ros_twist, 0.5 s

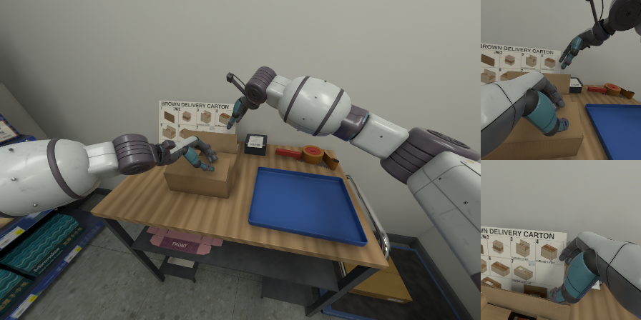R 908 -10 229, 14 50 -86, 95 -31 -3, 73, tips 22 11 153, 30 105 155, 6 105 154. L 696 79 162, 8 -65 -76, -98 7 -16, 28, tips 21 -34 153, 30 -82 155, 6 -82 155. Base. Camera 224 -5 537, 79 -4 -61, -6 -100 0

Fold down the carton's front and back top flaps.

right_twist: {linear: {x: 0.043, y: -0.051, z: -0.034}, angular: {x: 0.19, y: 0.12, z: -0.58}}
right_gripper: {position: 0.080}
right_thumb: {thumb_x: 0.000, thumb_y: -0.010, thumb_z: 0.000}
right_index: {index_x: 0.000, index_y: 0.008, index_z: 0.000}
right_middle: {middle_x: 0.000, middle_y: 0.010, middle_z: 0.000}
left_twist: {linear: {x: 0.000, y: 0.000, z: 0.000}, angular: {x: 0.00, y: 0.00, z: 0.00}}
left_gripper: {position: 0.029}
left_thumb: {thumb_x: 0.000, thumb_y: 0.000, thumb_z: 0.000}
left_index: {index_x: 0.000, index_y: 0.000, index_z: 0.000}
left_middle: {middle_x: 0.002, middle_y: -0.001, middle_z: -0.002}
cmd_vel: {linear: {x: 0.000, y: 0.000}, angular: {z: 0.000}}
